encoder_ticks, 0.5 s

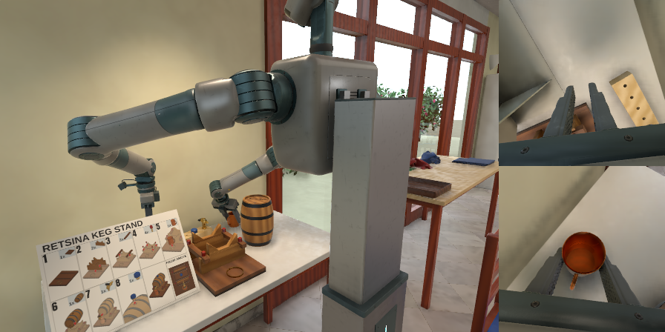R joints 56 0 -95 43 -145 80 124, 706 -126 36, 26 -51 -82, -89 -45 0, 57. L joints 74 49 -103 92 78 -65 -62, 598 347 156, 0 0 -100, 95 -31 0, 24. Torso joints 919. Base. Camera -463 671 636, 77 -60 -21, -62 -78 -3
2686,2042,969,2539,404,2964,3462,57,2893,2606,873,3090,2934,1304,1346,24,919,0,0,2048

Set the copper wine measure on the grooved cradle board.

2720,2107,950,2727,403,3012,3424,47,2893,2607,872,3092,2933,1304,1348,24,919,0,0,2048
